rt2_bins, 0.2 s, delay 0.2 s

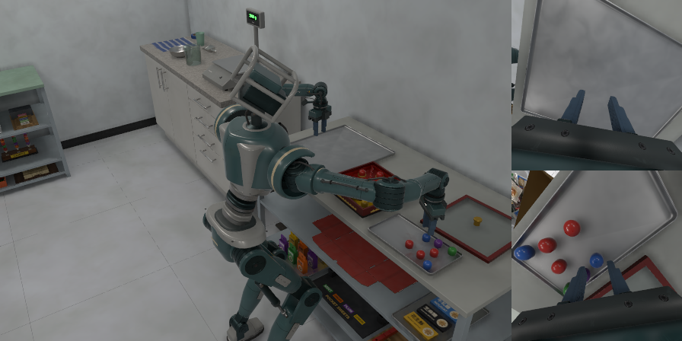R 466 -449 60, 0 -1 -100, 44 90 -1, 37. L 519 281 132, 1 0 -100, 98 20 1, 43. Base. Camera -672 -1299 1118, 40 76 -52, 87 -49 -5

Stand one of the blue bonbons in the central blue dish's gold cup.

0 128 128 126 128 128 128 169 128 128 128 128 128 128 156 128 128 128
